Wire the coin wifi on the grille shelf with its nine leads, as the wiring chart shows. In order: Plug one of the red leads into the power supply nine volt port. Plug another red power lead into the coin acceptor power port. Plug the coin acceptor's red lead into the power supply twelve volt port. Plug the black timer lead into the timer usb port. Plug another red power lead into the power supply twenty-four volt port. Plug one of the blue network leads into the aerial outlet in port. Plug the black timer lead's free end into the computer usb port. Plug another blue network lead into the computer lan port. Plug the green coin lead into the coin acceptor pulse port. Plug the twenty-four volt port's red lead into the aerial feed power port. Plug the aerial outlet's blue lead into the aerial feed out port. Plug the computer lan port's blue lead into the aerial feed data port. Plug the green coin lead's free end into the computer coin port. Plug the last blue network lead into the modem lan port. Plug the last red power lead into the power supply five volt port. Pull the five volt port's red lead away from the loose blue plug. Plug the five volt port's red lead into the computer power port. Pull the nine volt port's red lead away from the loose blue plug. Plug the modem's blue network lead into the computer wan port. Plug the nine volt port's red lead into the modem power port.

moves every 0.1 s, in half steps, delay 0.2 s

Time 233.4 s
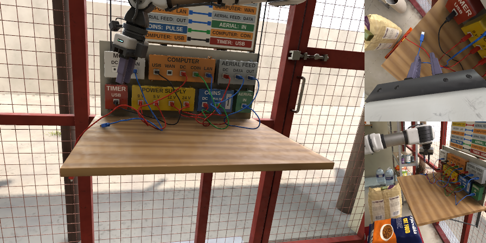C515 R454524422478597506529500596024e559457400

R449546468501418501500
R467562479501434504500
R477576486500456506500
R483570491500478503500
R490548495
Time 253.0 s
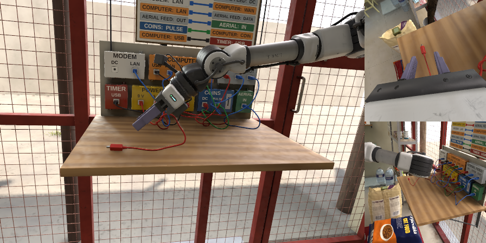C515 R475545385429570500500500600044e605482390

hold
hold
R486510499500498500482
R470520497500494500500
R456532496500492500500
R449538497500492500500
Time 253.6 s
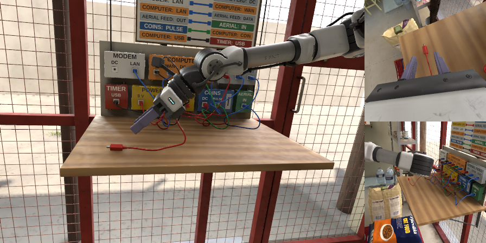C515 R473547384429570498498500600044e603483391

R459542497500494500500
R476542497501496499500
R490532501500498500500
R497522500
R500512500
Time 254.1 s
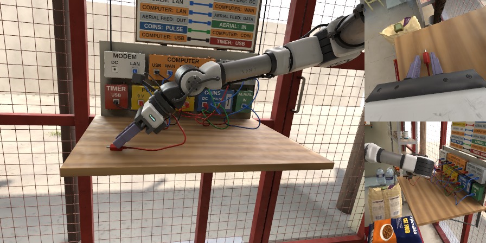C515 R463558384430571494492500600026e591489394

hold
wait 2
R500502500
R500506500
hold
hold
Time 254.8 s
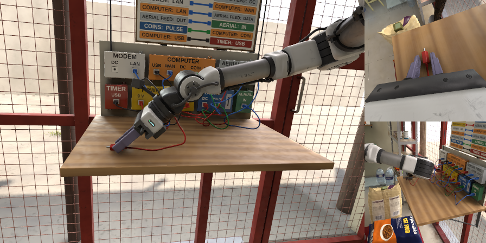C515 R463560384429571494492500600026e591491394

R500506500
R500508500
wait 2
R497504500500500497474
R497502500
R497500500
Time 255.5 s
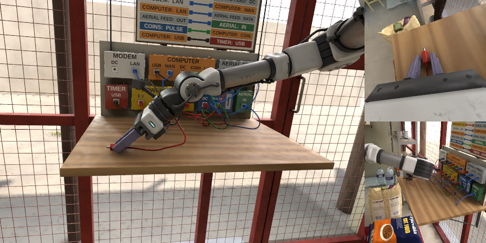C515 R463560384429570494492500600026e591492394

R497500500
hold
R500496500
R500480500e501480504
R500460503500506497500e503472506
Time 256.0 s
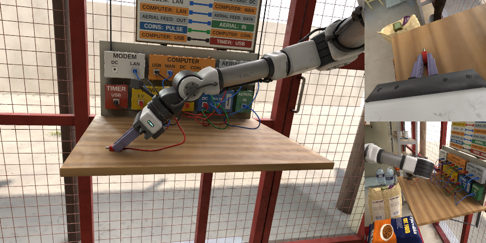C515 R463560384430571494492500600012e590491394

R499448511499526484500e491488505
R499442525497548473500e471494510
R487440557496562474500e445484517
R474438585494568478500e428468522
R467434600495562486500
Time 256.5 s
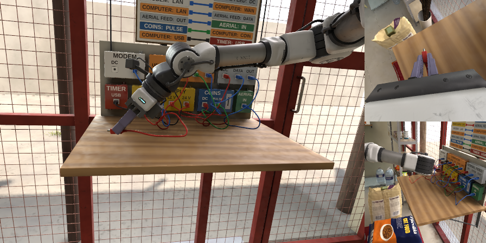C515 R462548388440579509516501599012e588488396

R464430603499550493500
R462430604500544497500
R462428604500542500500
R464428603503542503500
R465428602507546505500
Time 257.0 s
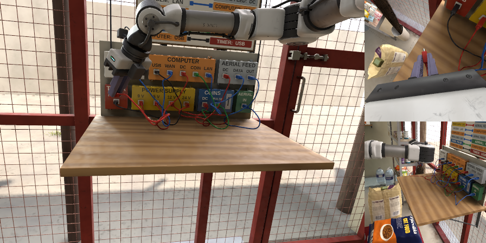C515 R453529415458585533562500578012e570478400

R467432597514558509500
R473442589522566512500
R484470571529564511500
R493502555529554509500
R495522539518530505500
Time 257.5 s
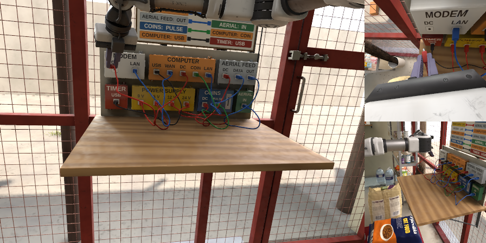C515 R444511440476576560593500537012e551469400

R496528531507510502500
R498520518
R500508506
hold
hold
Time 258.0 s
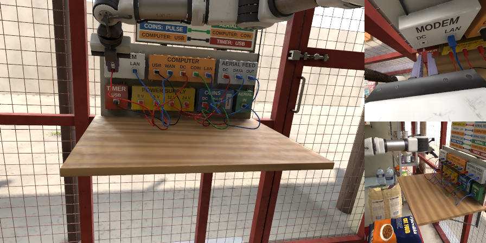C515 R443516449486568572598500518012e541471398

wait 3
R500498508
R499496517
R498498518
R498500518
R496500520
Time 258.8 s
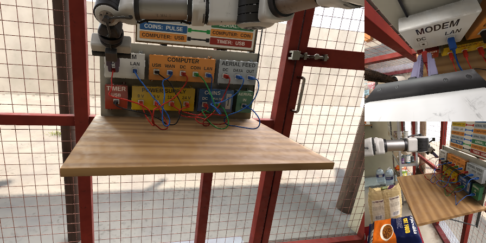C515 R443515450486568572598500519012e541471398

R495500521
R496498514
hold
hold
R497500511
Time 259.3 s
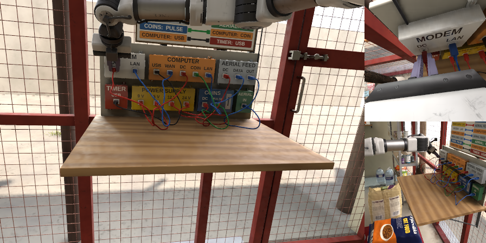C515 R443515454487569571598500518012e540472397

R496500517
R496500520
R495500518
R496500514
hold
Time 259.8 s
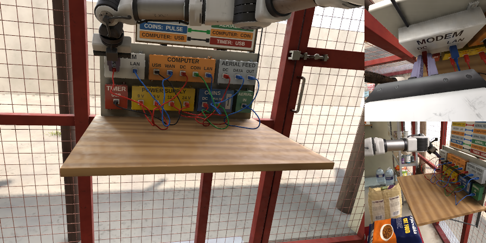C515 R442515455487569571598500518012e539472397

hold
R500500506
R500500497
hold
R500498497
hold
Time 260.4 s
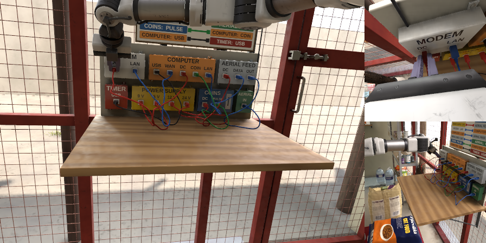C515 R442515455486568572598500519012e540472398

hold
R500498497501500499532
hold
R500498497500500500500
hold
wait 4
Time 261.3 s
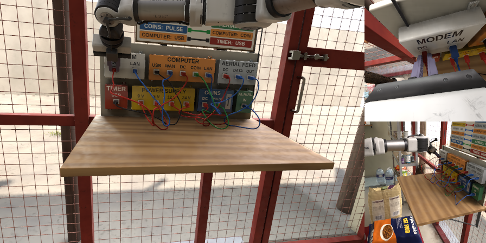C515 R442515455486568572598500519012e540472398

hold
hold
hold
hold
R500492494
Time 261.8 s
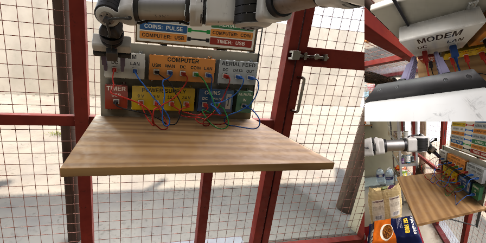C515 R442515455486568572598500519044e540472398

R504476483
R517460468
R542454454501500501500
R571460447504500502500e576466512
R595472447504500502500e597476512
R609482447506502500500e606482507
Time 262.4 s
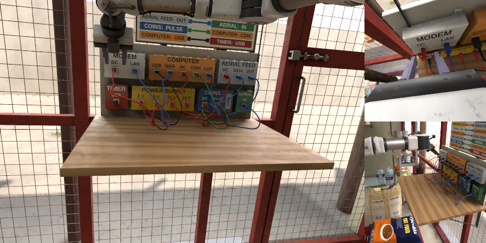C515 R447508448486568572598500519044e546468399

R613484449507502502500
R613488449507500502500
R613486449507500502500
R615488448507502499500
R613486449507502499500
